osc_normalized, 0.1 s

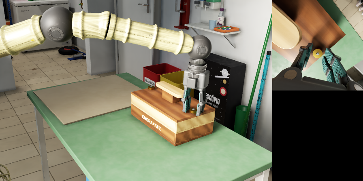R 931 -639 131, -1 0 -100, 57 -82 -1, 42. Camera 291 -1533 633, 38 85 -37, 91 -41 0

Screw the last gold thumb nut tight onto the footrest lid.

[0.001, 0.002, 0.078, 0.000, 0.000, 0.000, 0.25]
